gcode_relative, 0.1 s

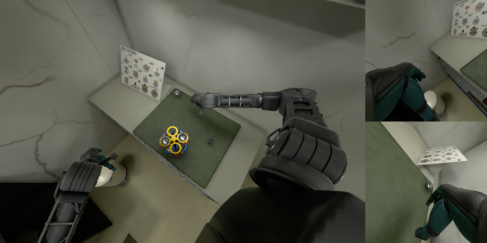R 451 -504 941, 1 -34 -94, 100 0 1, 42, tips 16 8 125, 15 86 126, 6 43 74, -10 41 65. L 526 102 1107, 0 0 -100, -100 0 0, 96, tips 15 12 123, 21 -106 124, 4 -106 125, -13 -107 122. Base. Camera 201 -48 1673, 29 -35 -89, -76 -65 0

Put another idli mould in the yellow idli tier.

T1 G91 G1 X7.0 Y-20.9 Z-5.2 A0.0 B0.1 C0.7 S41.9
